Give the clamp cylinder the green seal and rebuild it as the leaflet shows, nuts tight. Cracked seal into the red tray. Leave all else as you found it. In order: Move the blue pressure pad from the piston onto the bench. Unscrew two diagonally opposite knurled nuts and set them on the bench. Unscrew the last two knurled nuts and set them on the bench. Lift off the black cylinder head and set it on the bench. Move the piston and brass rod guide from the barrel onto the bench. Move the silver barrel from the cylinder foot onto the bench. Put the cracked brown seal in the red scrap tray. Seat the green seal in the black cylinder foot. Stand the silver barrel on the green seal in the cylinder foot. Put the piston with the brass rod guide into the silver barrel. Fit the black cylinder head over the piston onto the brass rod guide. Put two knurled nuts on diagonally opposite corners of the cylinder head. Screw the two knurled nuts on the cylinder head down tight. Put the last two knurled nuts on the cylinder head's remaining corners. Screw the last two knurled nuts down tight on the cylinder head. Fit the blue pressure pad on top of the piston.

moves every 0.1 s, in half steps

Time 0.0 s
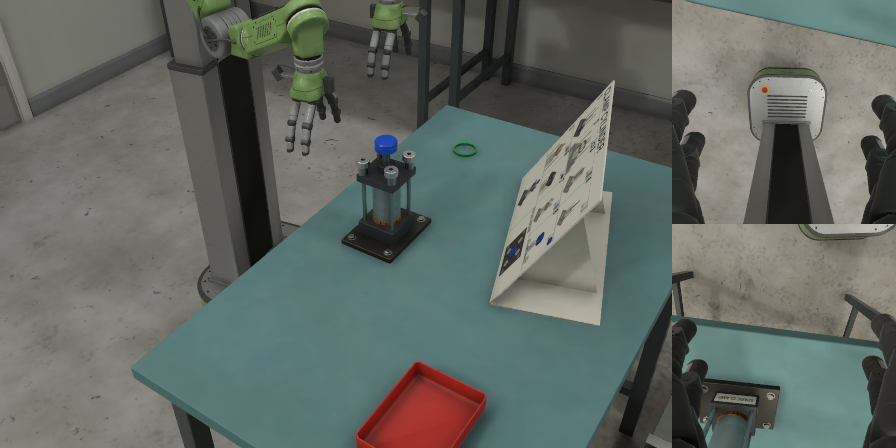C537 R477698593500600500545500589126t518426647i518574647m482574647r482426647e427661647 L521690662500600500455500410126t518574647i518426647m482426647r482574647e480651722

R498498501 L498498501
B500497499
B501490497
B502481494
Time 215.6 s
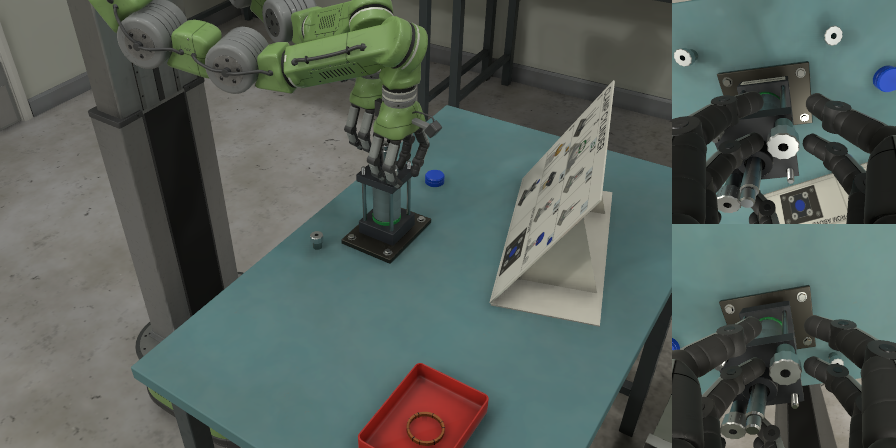C537 R519686533500600500437500422028t519478646i518522647m482523647r482477647e447637558 L508686561501600500563499578028t518522646i518478647m482477647r482523647e466645623

R503498510500436500500t500505499i500492498m500491498r500509498 L492498493498436501500t500497499i500504499m500504499r500495499
R498498504500486500500t500511496i500483493m500482493r500518493 L497500500498488501500t500493497i500512495m500513495r500487495
R492498496500544500500t500516492i500476488m500472487r500527487 L502500509500546500500t500488494i500520490m500522490r500477489
R488498492500588497500t500515493i500479489m500471486r500528486 L506498513500588500500t500484493i500524488m500528487r500471486
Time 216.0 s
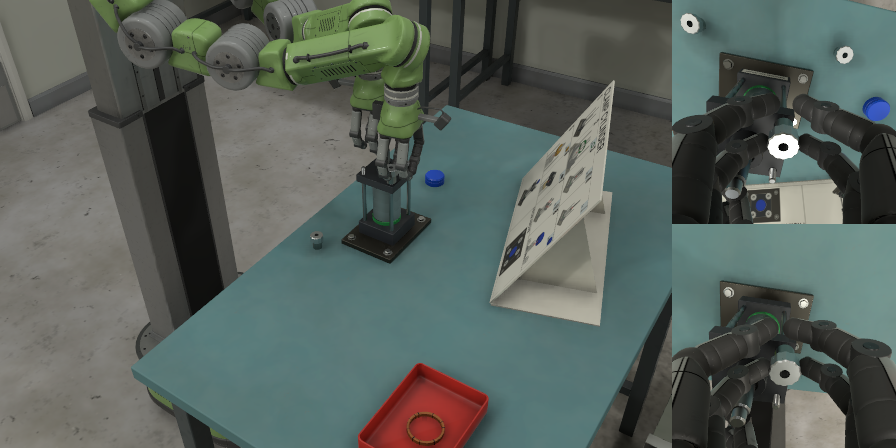C537 R519686533500600500449500414000t519492643i518504641m482518646r482482646e447636558 L508686560500600500551500586002t518511643i518493642m482481646r482518646e466646622

R485498491499608498500t500508496i500488494 L508498514500606500500i500515492
R484498493500612500500 L512498511500610500500t500492496i500511495
R482498497500612500500 L512498508500612500500r500473487
R482498499500610500500 L515498506499612498500
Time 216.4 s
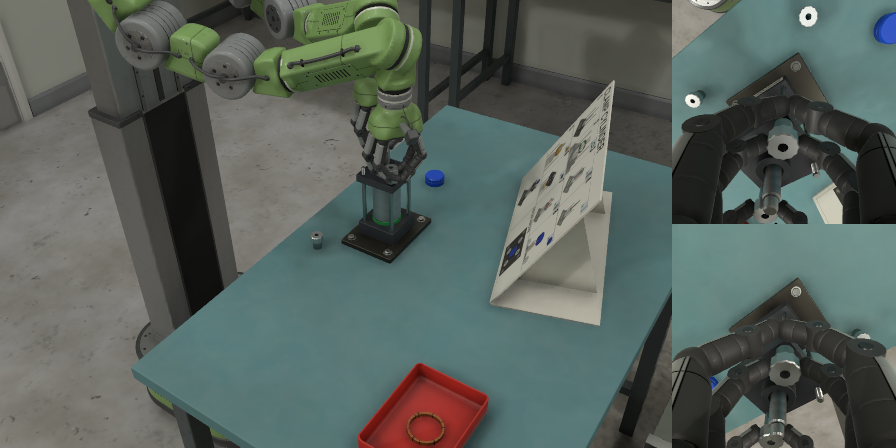C537 R516686531500600500403500477000t519492642i518503640m482518646r482482646e445641557 L511686562500600500597500523000t518508642i518497640m482482646r482518646e467642624

R481498502500610500500r500527487 L515498503499610498500
R482498507500610500500m500472487 L514496499500610500500
R485498510500612500500t500504499i500495498m500478491r500521492 L515498496500610500500t500496499i500505498m500521492r500479492
R489498512500596500500t500495502i500508503m500491497r500508497e500510500 L512498496499596498500t500505502i500492503m500508497r500492497e508468494
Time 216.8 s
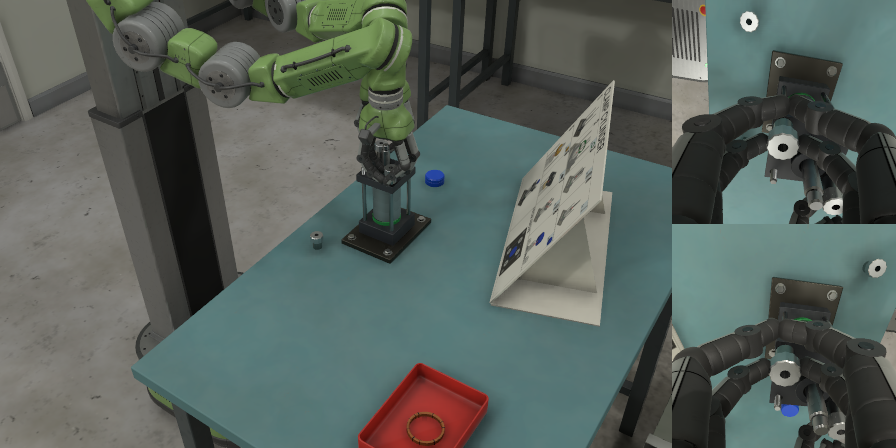C537 R512686532500600500417501555000t519492643i518503641m482519646r482483646e442645558 L514686562499600500583501445000t518509643i518497641m482482646r482518646e469637623

R497498505500520500500t500484504i500521506m500505500r500494501 L501498502499520498500t500516504i500479506m500495501r500506501
R509498498500438500500t500484503i500521505m500506500r500492501 L491498508499436498500i500479505m500493500r500507500
R515498496501396502500m500506500r500492501 L485498510499396498500m500493500r500508500
R515496496500386500500r500495500 L483498508500388500500m500496500r500504500
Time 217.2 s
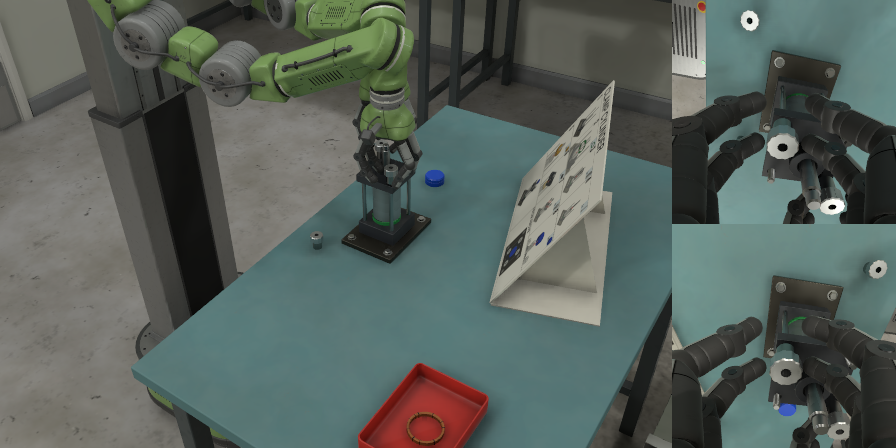C537 R514686532500600500406500534031t519476646i518523646m482524646r482476647e443643557 L513686562500600499594499466030t518524646i518477646m482475646r482524646e468637624

R514496499499388498500m500501500r500499500 L483500504501388502500m500499500
R512498503499388498500 L480498498500388500500r500499500
R512498506500388500500 L481498495500388500500m500501500
R512498508500388500500t500502500i500498500m500498500r500503500 L482500494500388500500t500497500i500502500m500502500r500498500
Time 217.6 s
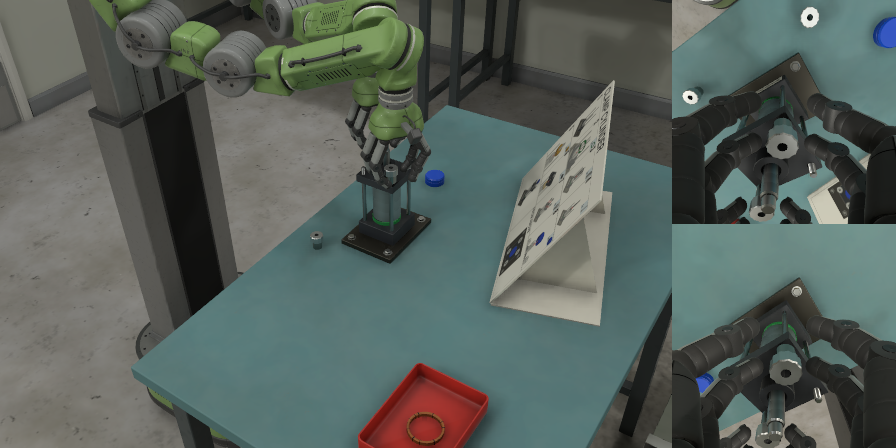C537 R517686532500600500412500453034t519475646i518525646m482526646r482474647e446638557 L510686562501600500589500546033t518525647i518475646m482474646r482525646e466643624

R510498512502390499500t500508500i500492500m500492500r500508500 L486498488500390500500t500492500i500508500m500508500r500493500
R507498515502398499500t500511500i500489500m500488500r500512500 L488500489500398500500t500489500i500511500m500511500r500489500
R503498510499436498500t500502500i500496499m500496499r500505499 L492498493500436500500t500497499i500504499m500504499r500496499
Rt500506497i500489496m500488495r500513495 Lt500493497i500511496m500512496r500488496
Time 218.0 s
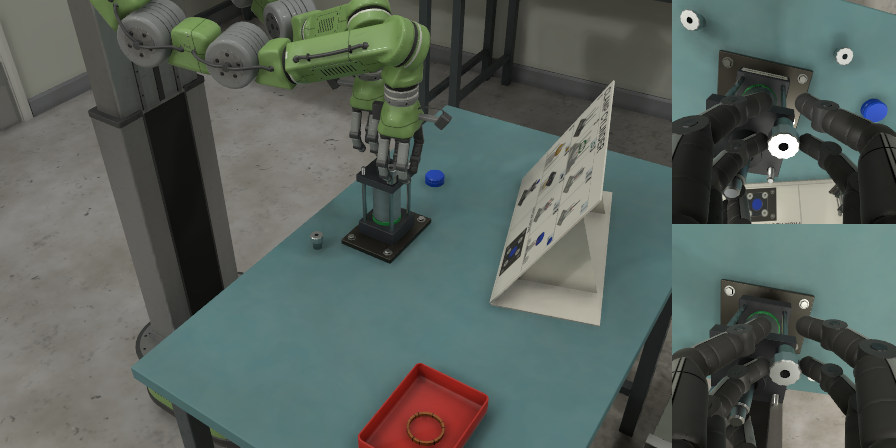C537 R519686534500600500458500409017t519483646i518517646m482520647r482481647e447635558 L508686560501600500542499591016t518515647i518483646m482480647r482519647e466646621

Rt500512494i500481491m500478490r500523489 Lt500487494i500519491m500522490r500478490
Rt500517492i500477488m500472487r500528486 Lt500483492i500524488m500528487r500472487
R496496501t500511495i500484492 L497498503t500489495i500516492
Rt500507497i500490495r500527487 Lt500492496i500512494
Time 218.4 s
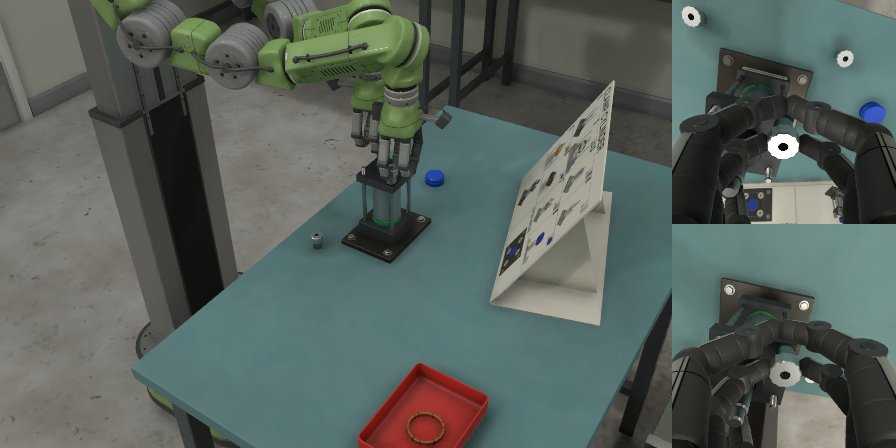C537 R520686534500600500461500408000t519492642i518503640m482518646r482482646e446636558 L508686560500600501539499592000t518507642i518496641m482482646r482518646e466646621

Li500511494
R494496499500514500500 L498498504500514500500
R492496493500556500500 L500498510500554500500
R487496490500592500500 L506498513500592500500
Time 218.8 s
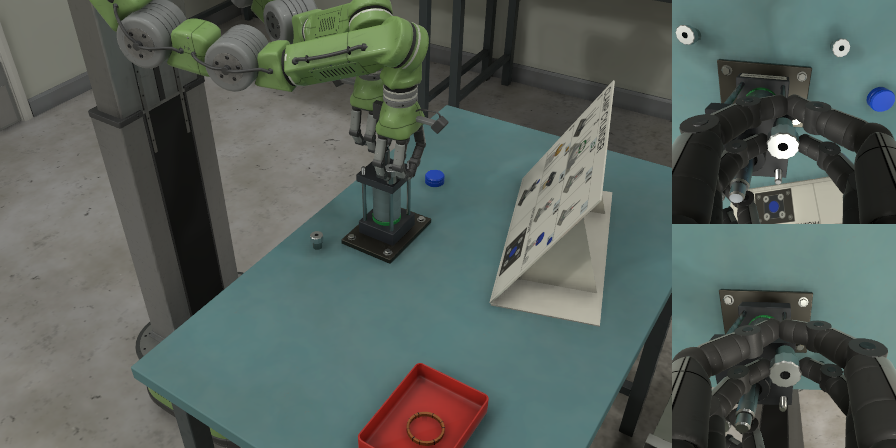C537 R519686533500600500446500416000t519492642i518503640m482518646r482482646e446636558 L508686560500600500554499584000t518507642i518496641m482482646r482518646e466645622

R484496490500608500500 L508498514500608500500
R482496494500610500500 L510498512500612500500
R480496498500610500500 L513498510500610500500
R480496501500612500500 L515498506500612500500
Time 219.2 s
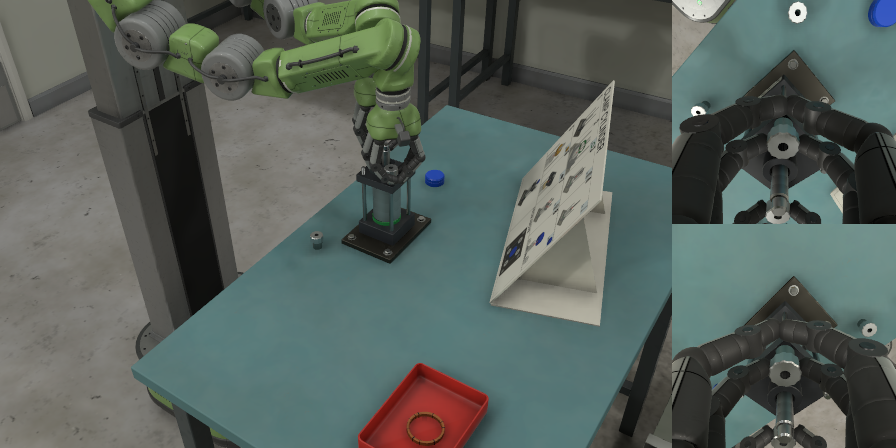C537 R516686531501600500400501491000t519492642i518503640m482518646r482482646e444640557 L511686562500600500600500509000t518507642i518496641m482482646r482518646e467642624

R481496505500610500500 L515496503500610500500
R483496508500610500500t500506497i500491496m500474488r500526488 L516496500499610498500t500493496i500510495m500526488r500475488
R484496513501610502500t500501500i500498500m500481493r500519493 L515498496499610498500t500498499i500503499m500519493r500482493
R489496512501584502500t500492503i500511505m500495499r500504499 L510498497499584498500t500508503i500491504m500505499r500495499
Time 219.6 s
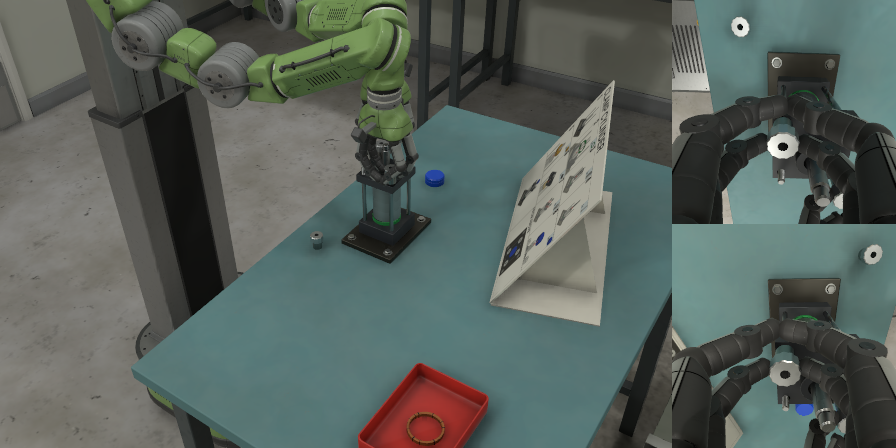C537 R512686532500600500424500565000t519491643i518504641m482519646r482482646e442645558 L514686561500600500576500435000t518508643i518495641m482481646r482518646e469637623

R501498504500502500500t500484504i500521506m500506501r500493501e504502499 L501498504500502500500t500517504i500480506m500494501r500507501e502484499
R510498497500426500500t500485503i500520505m500507500r500492500 L492498509500426500500i500481505m500493501r500508501
R515498496500392500500m500506500r500492500 L485498510499394498500t500510501m500493500r500508500
R513498497500388500500m500503500r500497500 L482498507499388498500m500497500r500503500
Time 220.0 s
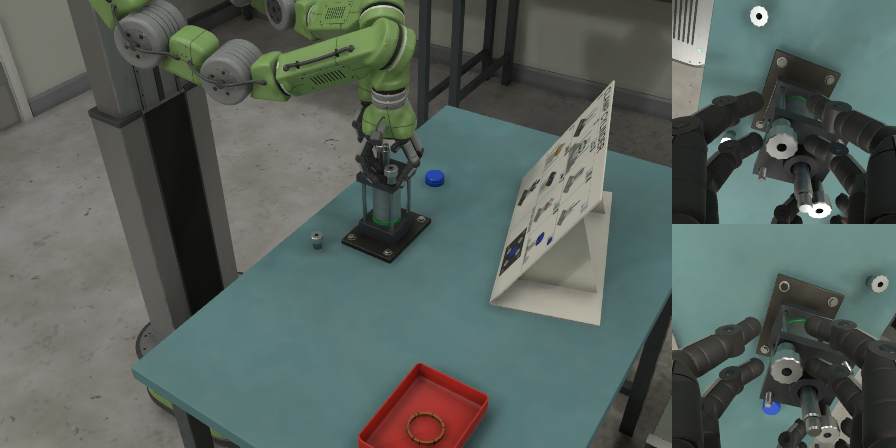C537 R515686531500600500402500520032t519475646i518524647m482526647r482474647e443643557 L513686563501600500598499480032t518524646i518477647m482474647r482526647e468637624

R513498500500388500500 L480500503500388500500t500501500
R512498503500388500500m500499500r500501500 L480498498501388502500i500499500m500501500r500499500
R513498507499388498500 L482498494501388502500
R513498510499390498500t500503500i500496500m500496500r500504500 L485498491500390500500t500497500i500504500m500504500r500497500
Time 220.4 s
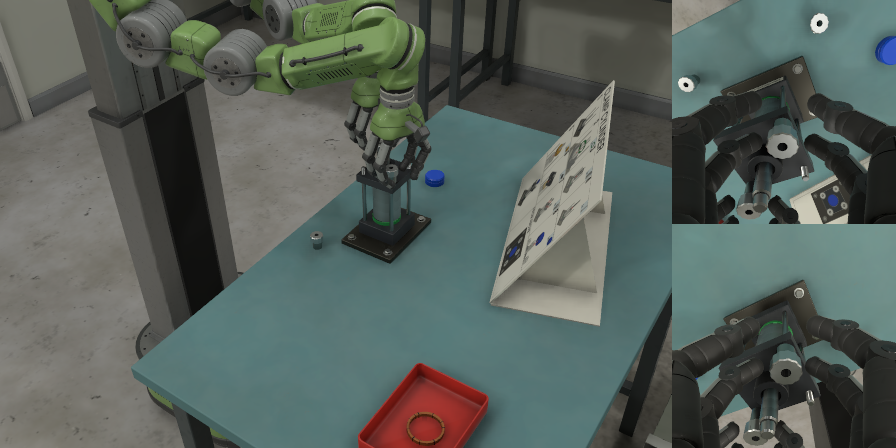C537 R518686532500600500419500441034t519475646i518525647m482525647r482475647e446638557 L509686562500600500581500558033t518525646i518475647m482475647r482525646e467642624

R510498512500390500500t500509500i500490500m500491500r500509500 L487500490500390500500t500492500i500510500m500509500r500491500
R506498513502402499500t500511500i500489500m500489500r500511500 L490500490500402500500t500494500i500505500m500506500r500494500
R500498510502446499500t500504499i500493498m500493498r500507498 L493498495500444500500t500494498i500510497m500510497r500490497
R497498503500498500500t500507497i500487494m500485494r500515494 L497498503500498500500t500489495i500518492m500520492r500481492
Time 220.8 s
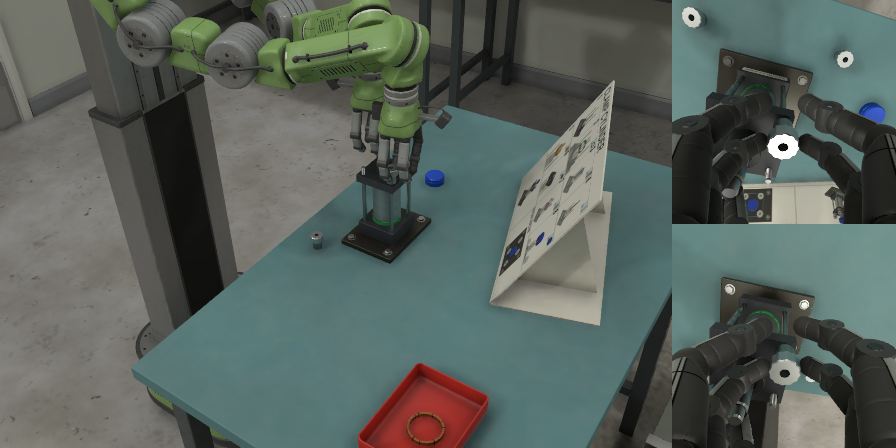C537 R519686534500600500461500408013t519484646i518514646m482520647r482481647e447635558 L508686560500600501539499592015t518516645i518486645m482481647r482519646e467646621

R492500493500554500500t500512493i500480489m500475488r500524488 L502498509500556500500t500483492i500526487m500529486r500472487
R490498490499594498500t500514493i500479489m500472486r500528486 L507498512500594500500i500520490m500529486
R485498491499610498500i500488494r500527487 L510496512500608500500t500492497i500511495
R482496494500610500500t500507497 L512496511500610500500i500510495
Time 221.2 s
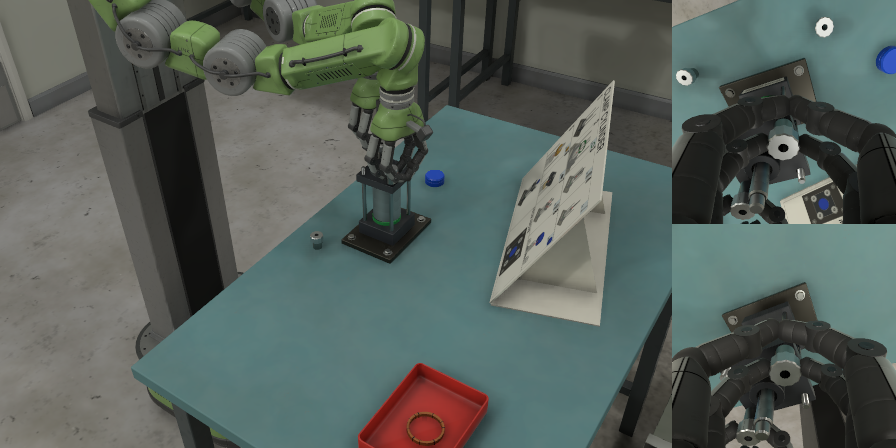C537 R517686532501600500412500452000t519491642i518503640m482518646r482482646e445638557 L510686562500600501588500548000t518508642i518497640m482482646r482518646e467643623

R482496497500610500500 L515496509499610498500
R482498499500612500500 L515496506499612498500
R481496505500612500500 L515496503500612500500
R482496507501612502500t500506497i500491496m500473488r500525488 L516496497500610500500t500493497i500510495m500527487r500474488
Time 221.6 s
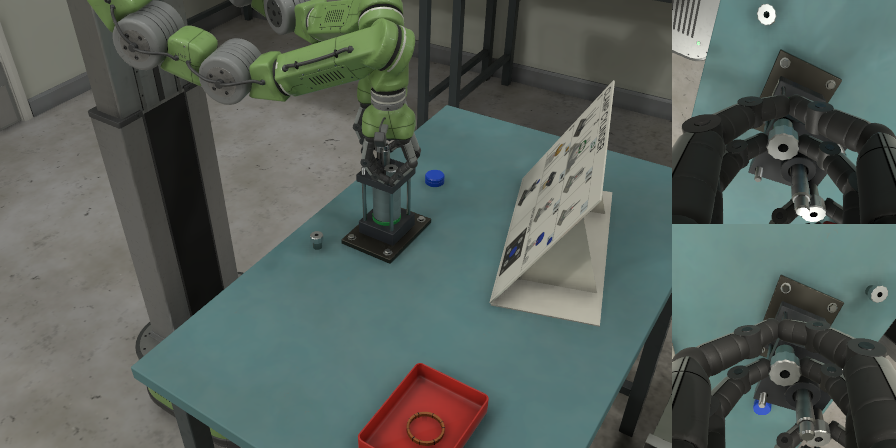C537 R514686531500600500405501531000t519491642i518503640m482518646r482482646e443643557 L513686562500600500595500469000t518508642i518497640m482482646r482518646e468639624

R485496510501610502500t500502500i500498500m500481493r500518493 L513498494500610500500t500498499i500503499m500520492r500482493
R489496512500584500500t500492503i500512505m500495499r500504499 L509496495499584498500t500508503i500489504m500505498r500496499
R500498503500502500500t500484504i500522506m500506500r500493501e501506502 L500496503499502498500t500516504i500479506m500494501r500507501e501486502
R510498497500426500500m500506500r500492501 L490498510499426498500i500480505m500493500r500508501
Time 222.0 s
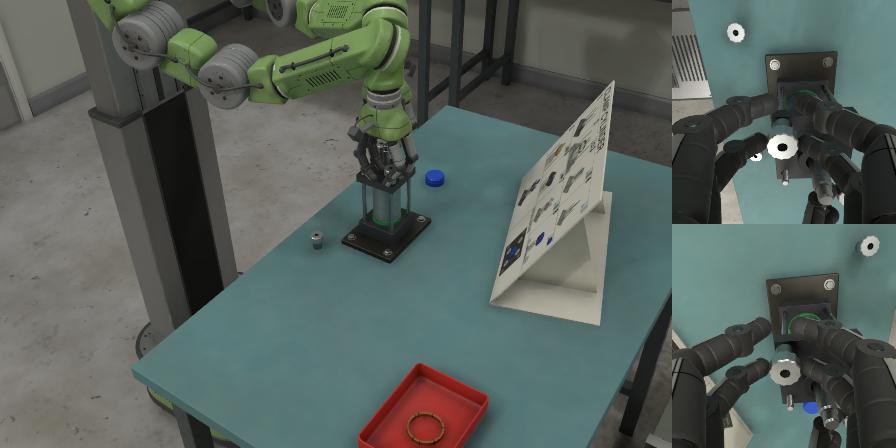C537 R512686532500600500418500557021t519480646i518517645m482522646r482479646e442645558 L514686562501600500582500442020t518520646i518484645m482478647r482521646e469635623

R515498496500392500500m500506500r500493500 L485500510498392501500m500494500r500508500
R515496496500388500500m500503500r500497500 L482500507498388501500m500497500r500503500
R513498500500388500500m500501500 L481500502500388500500
R514498504499388498500 L480498498500388500500m500501500r500499500
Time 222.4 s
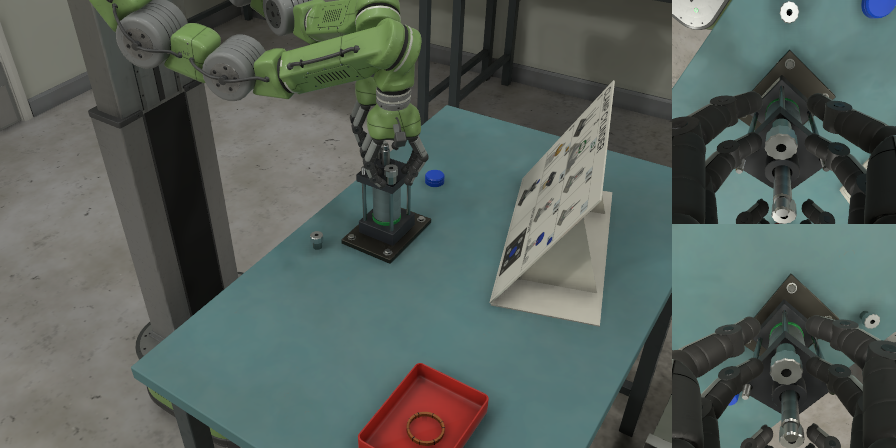C537 R516686531499600500402500478033t519475647i518524647m482526646r482474646e445641557 L511686563500600500598500521033t518525647i518476647m482474647r482526646e467640624

R513498507499388498500m500499500 L481498495500388500500
R510496510500390500500t500504500i500496500m500496500r500504500 L482498491500388500500t500496500i500504500m500504500r500497500
R508496514500390500500t500509500i500491500m500491500r500509500 L486500488501390502500t500491500i500510500m500509500r500491500
R506498513502404499500m500491500r500509500 L490500490500404503500t500494500i500505500m500506500r500494500
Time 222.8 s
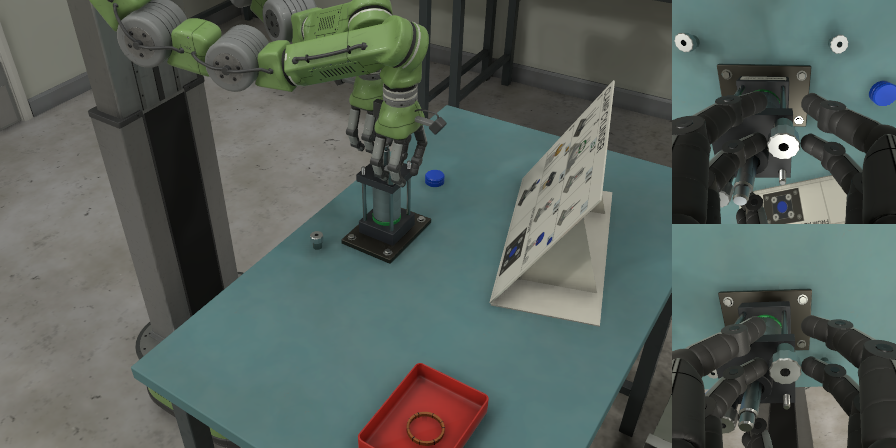C537 R519686534500600500448500414022t519481647i518519647m482521647r482480647e447637558 L508686560500600501552499585021t518518647i518481647m482480647r482521647e466644622

R503500507502446499500t500506498i500491497m500491497r500509497 L493498495498446501500t500494498i500510497m500510497r500490497
R498500501499498498500t500510496i500484493m500482493r500517493 L497498503500498500500t500488495i500518492m500519492r500481492
R491498495499554498500t500516492i500476488m500473487r500527487 L502498509500554500500t500482492i500526487m500529486r500472487
R487498490500592500500m500473487r500527487 L506498513500592500500r500472487
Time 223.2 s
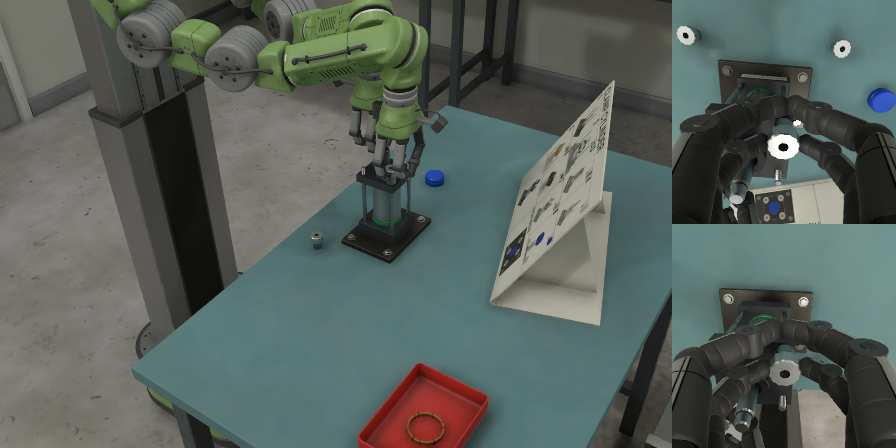C537 R519686533500600500439500421000t519492642i518503640m482518646r482482646e446637558 L508686561500600500561500579000t518508642i518497640m482482646r482518646e466645622

R484498490500608500500t500507496i500489494 L508498514499610498500t500492496i500512494
R482496494500612500500i500490495 L512496511499612498500
R482496497500612500500r500526488 L513496510500610500500
R482496499500610500500 L515498506500610500500
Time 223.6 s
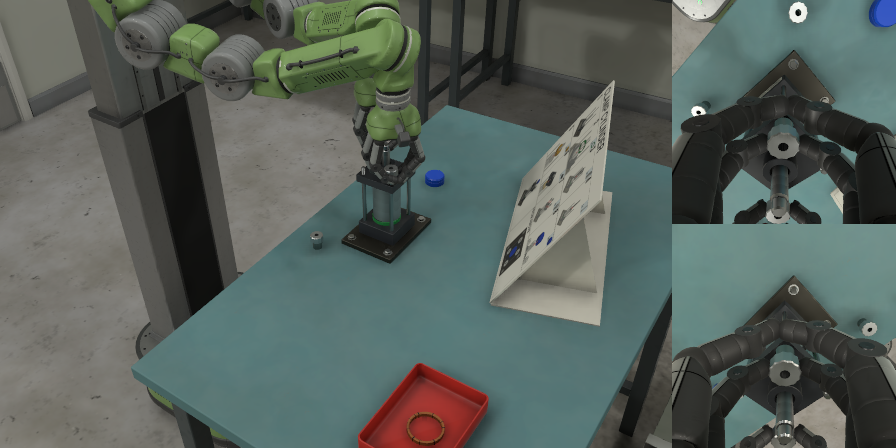C537 R515686531500600500400500491000t519492642i518503640m482518646r482482646e445641557 L511686562500600500600500509000t518508643i518497640m482482646r482518646e467641624

R483496504500610500500 L515498503500610500500
R483498508500610500500i500491495m500474488r500525488 L516496500499610498500i500510495m500527488r500474488
R483496511500612500500t500502499i500498499m500481493r500518493 L515496496499612498500t500498499i500503499m500519493r500481493
R489496512500584500500t500492503i500511505m500495499r500504499 L510496497499584498500t500508503i500490504m500505499r500495499
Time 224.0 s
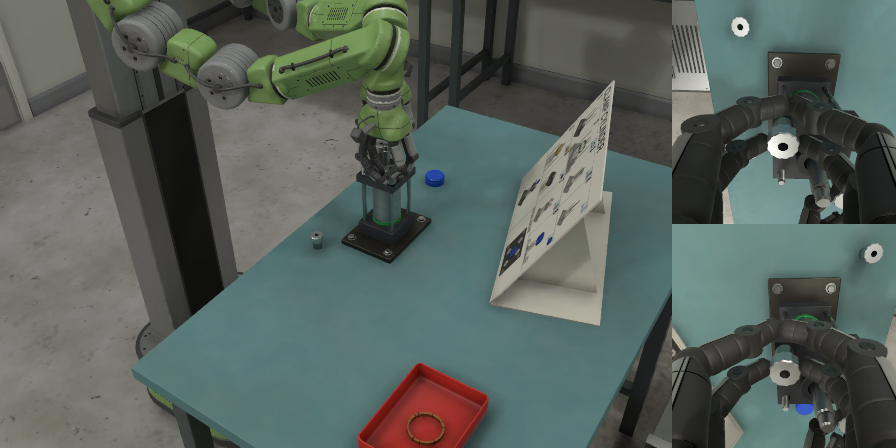C537 R512686532501600500424501565000t519491643i518504641m482519646r482482646e442645558 L514686561499600500576500435000t518509643i518496641m482481646r482518646e469637623

R501498504501502502500t500484504i500521506m500506501r500493501e503504500 L501498504499502498500t500517504i500479506m500494501r500507501e500486500
R510498497500426503500i500520505m500507500r500492500 L492498509499426498500i500480505m500493500r500507501
R515498496498394501500m500507500r500493500 L485498510500394500500m500493499r500507500
R516496497500388500500t500497501m500503500r500497501 L482498507500388500500m500497500r500503500
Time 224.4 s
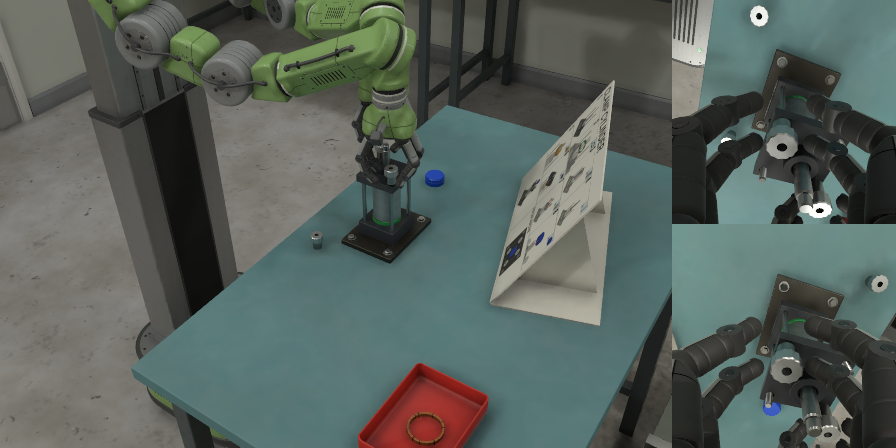C537 R515686532500600500402500520032t519476646i518524646m482526646r482474646e444644557 L513686563500600500598500480032t518524647i518476647m482474646r482525647e468637624

R513498500500388500500 L481500502500388500500
R512496503500388497500t500499500m500499500r500501500 L480500498500388500500
R511498507502388499500 L481500495500388500500m500501500
R510498510500388500500t500505500i500497500m500496500r500505500 L484498493501388502500t500496500i500504500m500504500r500496500
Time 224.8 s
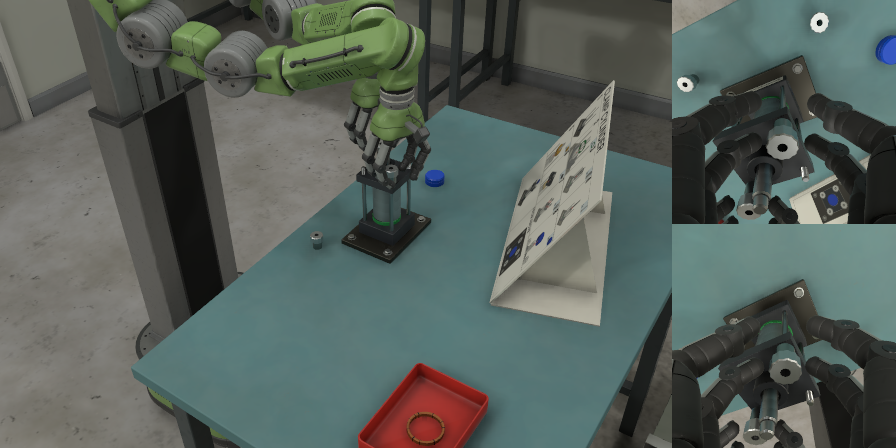C537 R518686532500600501419500441033t519475647i518525646m482525646r482475647e446639557 L509686562501600500581499559033t518525647i518475647m482475647r482525647e466643624

R510498512499390498500t500510500i500491500m500491500r500510500 L487498490501390502500t500490500i500510500m500509500r500490500
R507500512499404498500t500504500i500497500m500497500r500503500 L490498490500404500500t500496500i500503500m500503500r500497500
R502498509500446500500t500507498i500489497m500489497r500511497 L493498495499446498500t500493498i500511497m500511497r500489497
R497498503500498500500t500512495i500481493m500480492r500520492 L497498500500498500500t500488495i500519492m500521492r500480492
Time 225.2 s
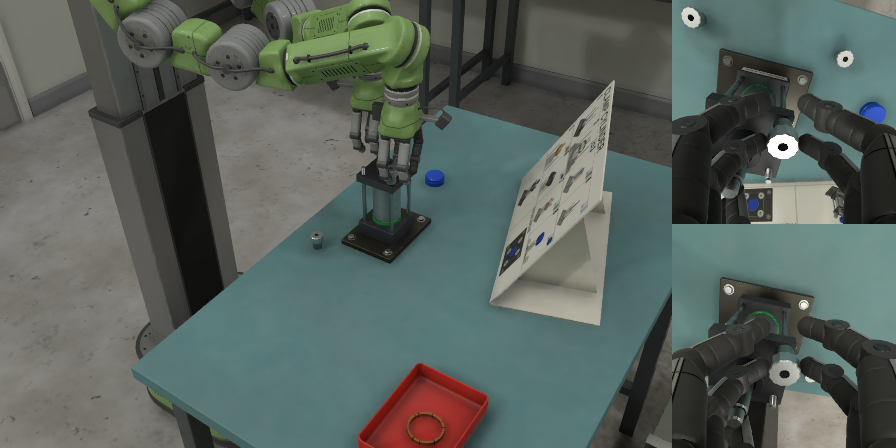C537 R519686534500600500461500408014t519485646i518515645m482519646r482481647e447636558 L508686560501600500540499592014t518515646i518485645m482480646r482519646e466646622

R493498495500554500500t500518491i500473487m500471486r500530486 L502498509500554500500t500481491i500527487m500530486r500471486
R487498490500592500500t500513493i500480490 L506498513500592500500i500520490
R484496490500608500500t500508496i500488494 L511498514500608500500t500492496i500512494
R482496494499612498500t500507497i500489495m500472487 L512498511500612500500
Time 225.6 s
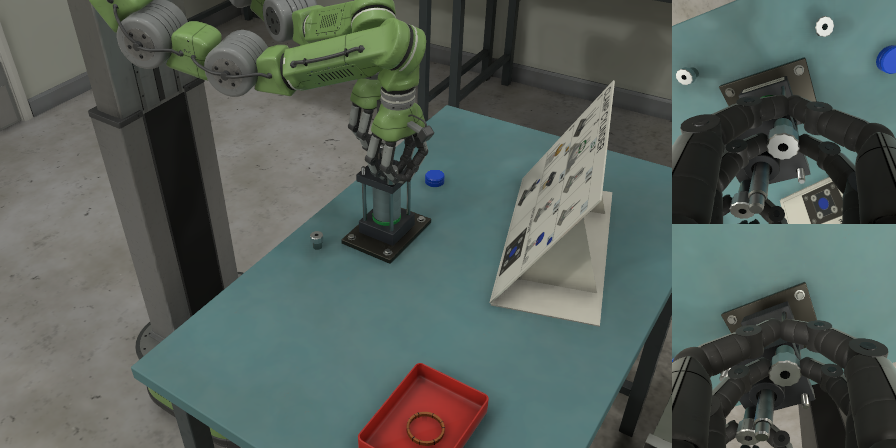C537 R518687532500600500418500443000t519493642i518504640m482519646r482482646e446639557 L509686562500600500582500557000t518507642i518497640m482482646r482518646e466643623

R480496498500612500500 L515498509500612500500r500473487
R480496501500610500500 L515498506500610500500
R483498504500610500500t500508496 L516498500500610500500
R482498507500610500500t500507496i500490495m500473488r500527487 L516498497499610498500i500510495m500527487r500474488
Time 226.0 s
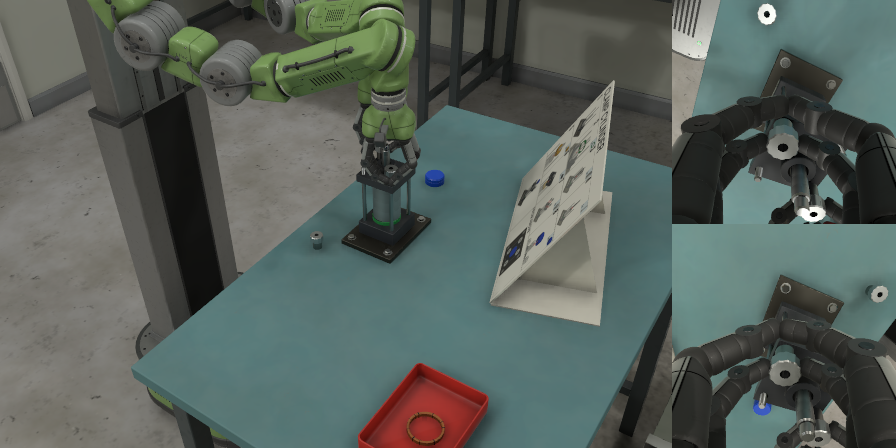C537 R514687531501600500405501531000t519492642i518503641m482519646r482482646e443643557 L513686562500600500595500468000t518508642i518497641m482482646r482518646e468639624

R483496511500610500500t500502499i500497499m500480493r500519492 L515498496499610498500t500498499i500503499m500520492r500481493
R489496512501596502500t500494503i500508504m500492498r500507498e498508501 L511498494499596498500t500506503i500492504m500507498r500493499e509468492
R493498508501556502500t500490504i500515505m500499500r500500501 L507498497500556500500t500510504i500485506m500500501r500500501
R498498504500520500500m500499500r500499500 L503498500500518500500t500509503r500501500
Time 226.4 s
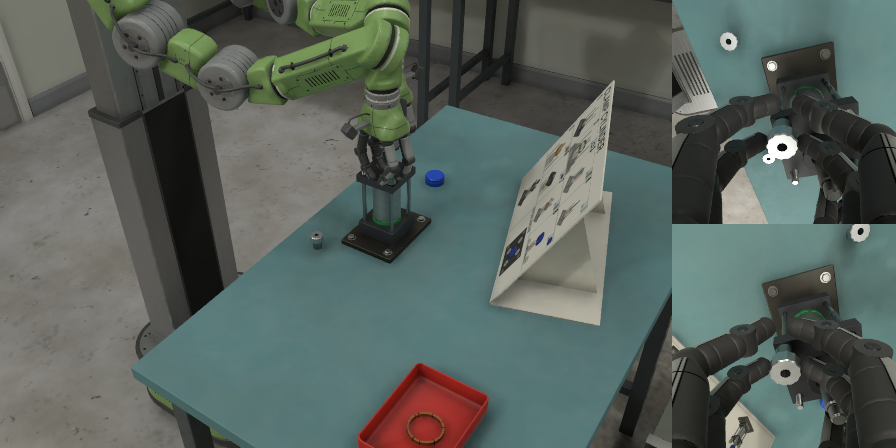C537 R511686533500600500436500576012t519485646i518513645m482520647r482481647e442646558 L515686561500600500564500423012t518515646i518487645m482479647r482519647e469633623

Rt500495502i500509503
R500498503 Lm500503499
Rm500497500r500501500 Lr500499500
R498498501500498500500t500498500i500501500m500498500 Lt500502500i500498500m500502499r500501500
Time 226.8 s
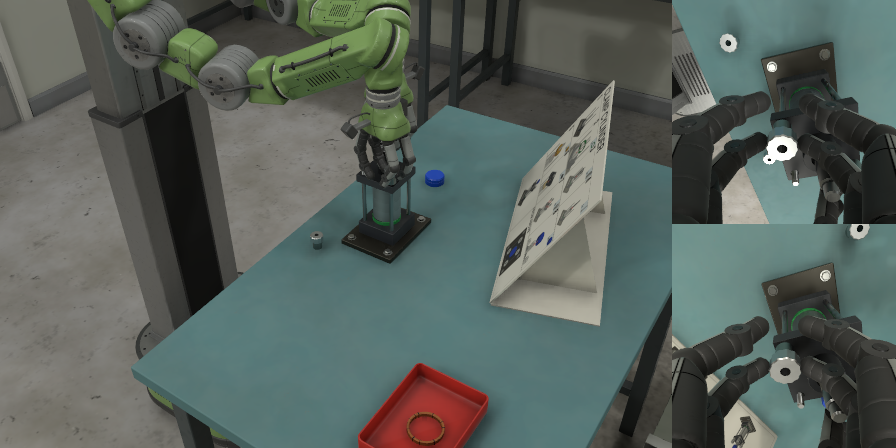C537 R512686533500600500436500577021t519482647i518519647m482521647r482480647e442646558 L515686561500600500564500423021t518518646i518482647m482479647r482519646e469633622

R502498499500466500500t500493500i500506500m500503500r500495500 L494498505499468498500t500507500i500493500m500497499r500506500
R508498494500422500500m500504500r500494500 L489498509499422498500m500496499r500507500
R512498493500396500500m500505499r500494499 L483500511500396500500m500496499r500504500
R513498494500390500500m500503500r500498500 L481500508500390500500
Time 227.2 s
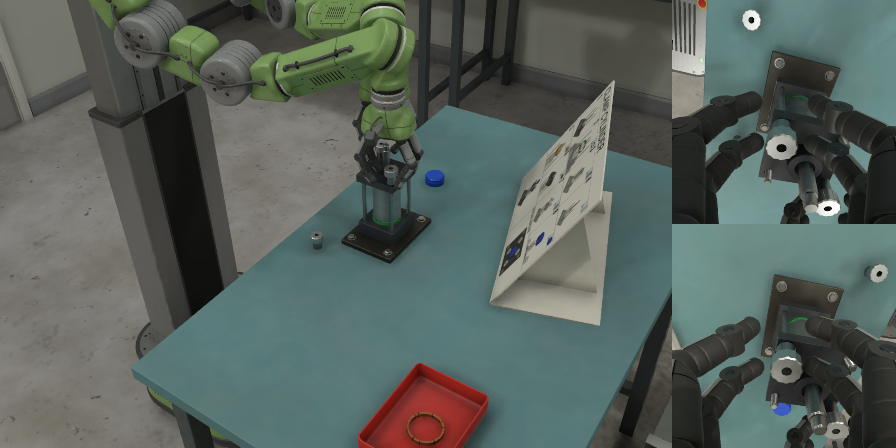C537 R514686532500600500405500530033t519475647i518524647m482525647r482475646e443643557 L513686562500600500595499470034t518525646i518475647m482475646r482525647e468637624

R513498497499388498500m500501500 L480500503500388500500m500499500
R512498503499388498500 L480498501500388500500
R513498507500388500500 L482498497500388503500
R512498508500388500500t500502500i500498500m500498500r500501500 L482498494498388501500i500502500r500499500
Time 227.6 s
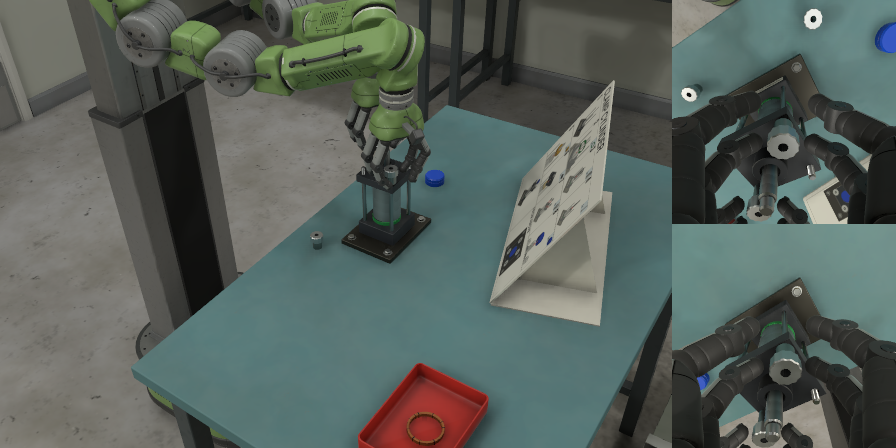C537 R517687532499600500409499459034t519475647i518525647m482525647r482475647e446639557 L510686562500600500591500540034t518525646i518475647m482475646r482525647e466642624

R512496511500388497500t500507500i500492500m500493500r500507500 L485498491500388500500t500494500i500507500m500506500r500493500
R508498514502392499500t500512500i500489500m500489500r500512500 L488500489500390500500t500489500i500511500m500511500r500488500
R503498510500424500500t500505498i500493498m500493498r500508498 L492500491500424500500t500489500i500505500m500511500
Rt500509496i500486494m500484494r500515494 Lt500495500i500506500m500499500r500500499
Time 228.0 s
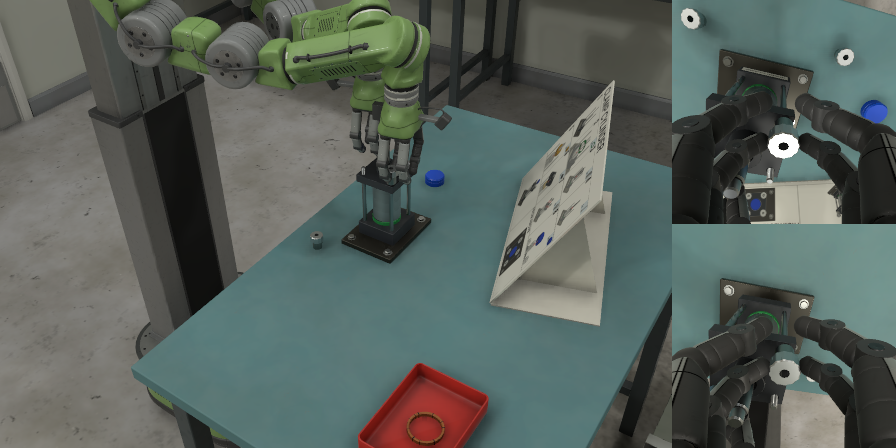C537 R519686534500600500461500408014t519484646i518515646m482519647r482481647e447635558 L508686560501600500539500592015t518514646i518483647m482481647r482519648e466646622

R494500499499528498500t500513493i500479489m500475488r500524488 L499500506500528500500t501500500i500503499m500503499r500495498
R491498492499578498500t500515493i500478488m500472486r500528486 L504500512500578500500t500496498i500511496m500512496r500486495
R487496490500604500500t500509495i500487493r500527487 L508498514500604500500t500488494i500519491m500522491r500476491
R485496491502610499500t500507497i500490495 L510498512501610502500t500483491i500525486m500530485r500469485
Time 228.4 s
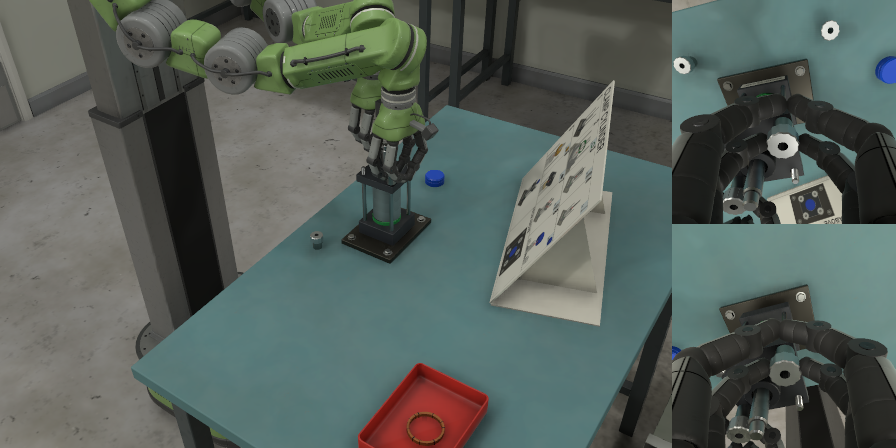C537 R518687532500600500418500443000t519492642i518503640m482518646r482482646e446638558 L509686562500600500582500557000t518508643i518496642m482481646r482518646e466644623

R482496494500612500500 L512498511500612500500t500488494i500518490
R480496498500612500500 L512498508500612500500i500515492
R481496502500610500500 L514498504500610500500m500529486
R481496505500610500500t500507496 L514498502500610500500
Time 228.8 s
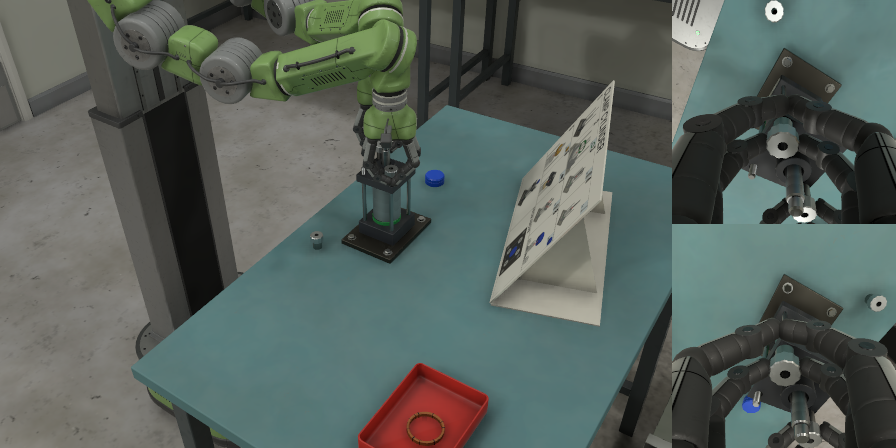C537 R514687531500600500402500521000t519492642i518503640m482518646r482482646e443642557 L512687562500600500598500479000t518508643i518497641m482482646r482517646e467640624

R483496508500610500500t500505498i500493497m500476489r500523490 L514496499499610498500t500493496i500510494m500525489r500474488
R486496511500608500500t500498501i500503502m500487495r500512496 L515496496499608498500t501500500i500500501m500515495r500485495
R493496508500546500500t500486504i500518506m500502500r500497501 L506498501499546498500t500512503i500484505m500499500r500502500
R506496501500458500500t500484504i500521506m500506501r500493501e504498499 L496498508500458500500t500517503i500479505m500494500r500508500e497492503
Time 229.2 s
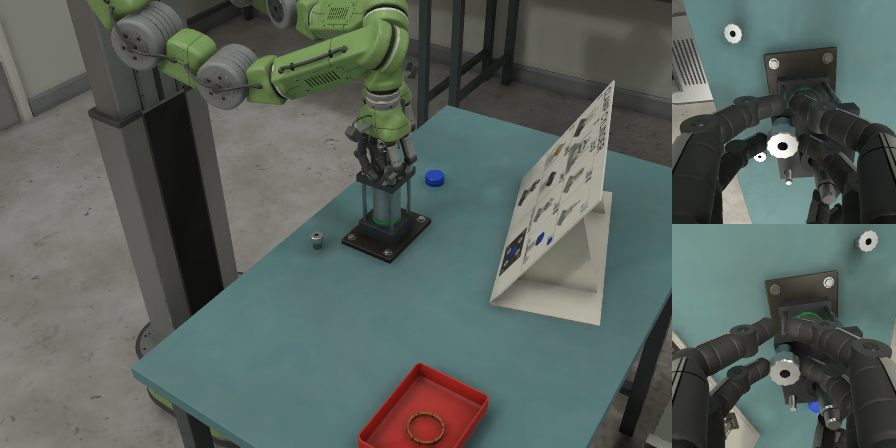C537 R512687532501600500423501564013t519484645i518513645m482520646r482480646e442645558 L514686561500600500577500436010t519515645i518489645m482480647r482519647e469636623

R513498494498404501500m500507500r500492500 L489498512500404500500m500493500r500508500
R515498496498390501500i500508501r500494500 L485498510500390500500t500507501i500490501m500494500r500506500
R514498499500390500500m500502500r500498500 L481498505500388500500m500498500r500502500
R512498503500388500500 L479500499500388500500
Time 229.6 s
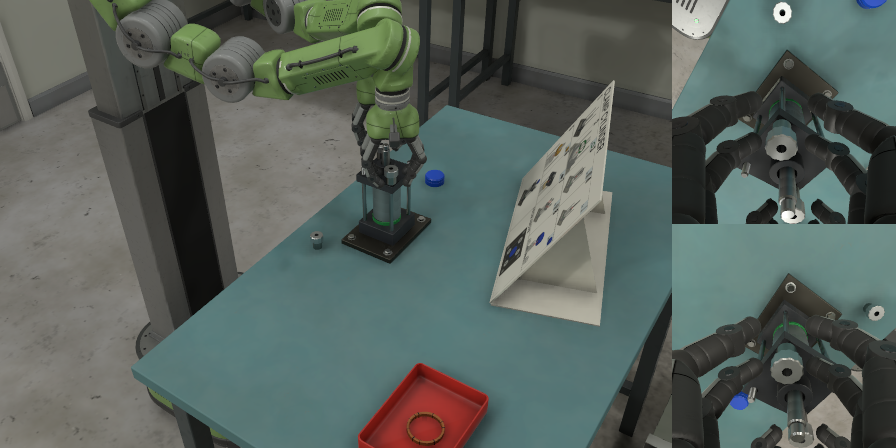C537 R516687531500600500401500489033t519475647i518525647m482526647r482474647e444642557 L511686563500600500599500511034t518525646i518475647m482474647r482526647e467639624

R512498506500388500500m500499500r500501500 L481498495500388500500r500499500
R512498508500390500500t500502500i500499500 L482498494500388500500t500499500i500501500m500501500
R512498511502390499500t500507500i500493500m500493500r500506500 L484498490500388500500t500493500i500507500m500507500r500493500
R508498514502390499500t500511500i500489500m500488500r500512500 L487500487500392500500t500488500i500512500m500512500r500488500
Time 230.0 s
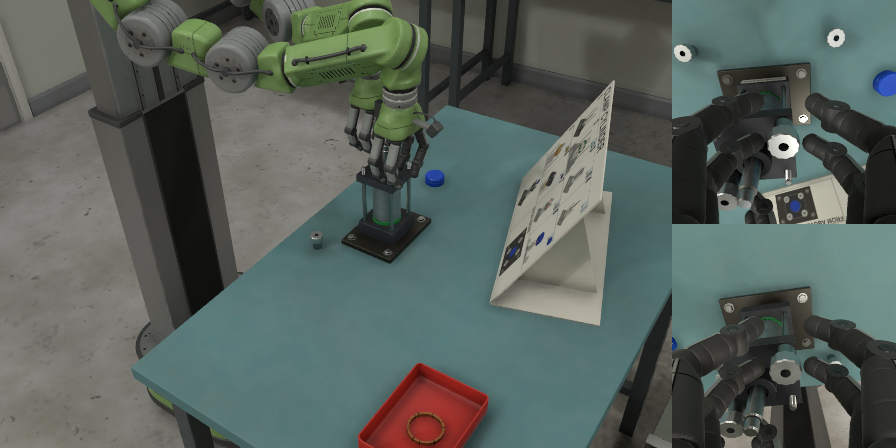C537 R519686533500600501440500420025t519480647i518521647m482522647r482478647e447637557 L508686561501600500560500580026t518521647i518479647m482478647r482522647e466644623

R504498512499422498500t500504499i500494499m500494499r500506499 L492500491500424500500t500498499i500503499m500503499r500497499
R499498506499470498500t500509496i500486495m500485495r500514495 L496498498t500495497i500510496m500510496r500489496
R493498498500528500500t500514493i500479490m500476489r500524489 L501498507500528500500t500489495i500518492m500519492r500479491
R490498490500578500500t500516492i500477488m500471486r500528486 L504498512500578500500t500482493i500525488m500528487r500471487
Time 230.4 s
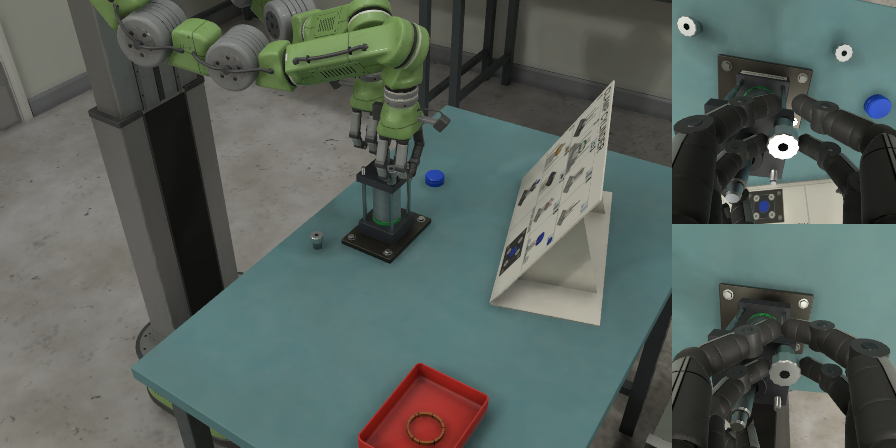C537 R519687533500600500447500415000t519493642i518504641m482519646r482482646e447636558 L508687560501600500554499584000t518510643i518495641m482481646r482518646e466645622

R485498491500604500500t500510495i500486492 L508496514500604500500t500487494i500518491
R482496494500610500500t500508496i500488494r500527487 L510496512500610500500t500492496i500511494r500473487
R481496495500612500500 L513498510500610500500t500493496
R480496501500612500500 L513496507500610500500
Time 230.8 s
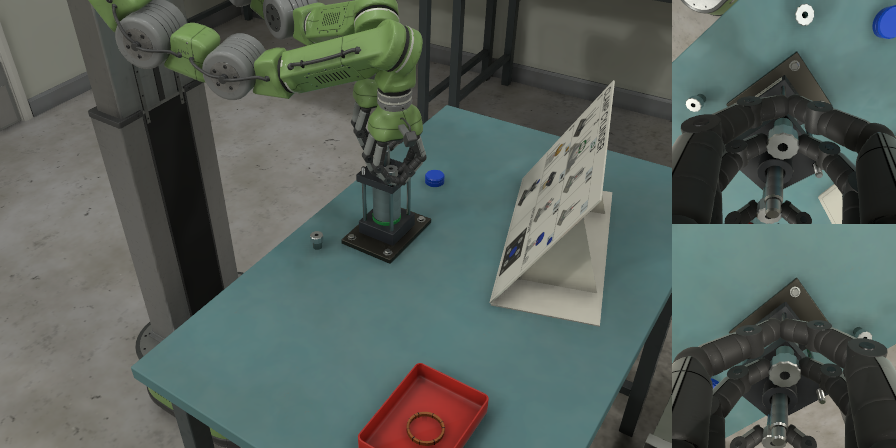C537 R516687531500600500402500480000t519493642i518504641m482518646r482482646e445640557 L511687562500600500598500519000t518508642i518497640m482481646r482517646e467642624

R481496505500612500500m500473487 L514496504500610500500
R481496508500612500500 L516498500500612500500
R483496511500612500500t500505498i500492496m500476490r500523490 L515498496499610498500t500495498i500507497m500524490r500477490
R486496514500608500500t500498501i500502501m500487495r500513496 L513496494499606498500t500502502i500497502m500513496r500488496
